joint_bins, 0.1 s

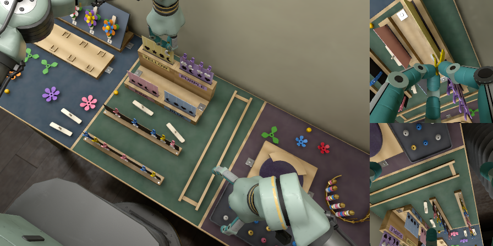R joints 79 59 -75 136 -125 106 94, 365 -219 199, 6 17 -98, -62 78 9, 135, tips 0 -76 146, 65 37 147, -65 38 146. L joints 100 14 -114 55 -99 95 8, 641 141 198, 0 2 -100, 100 1 0, 3, tips 0 19 145, 4 1 146, -6 0 145. Torso joints 406. Base. Camera 224 -139 897, 32 16 -93, 51 -86 3

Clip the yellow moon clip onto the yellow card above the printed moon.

128 128 128 128 128 128 128 243 128 128 128 128 128 128 128 128 128 127 128 128 128 128 127 128 47 128 128 128 128 128 128 128 128 128 128 128 128 128
